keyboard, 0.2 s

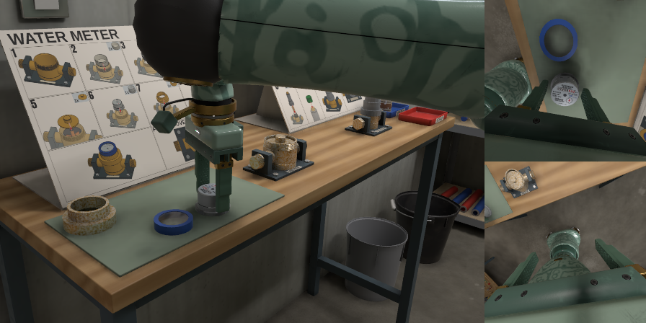R 338 1 788, 0 100 0, 75 0 67, 110. L -42 294 644, -1 100 1, -47 -1 88, 64. Base. Camera 319, 1 35 94, 100 -2 0

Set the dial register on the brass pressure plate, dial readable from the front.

L> f1
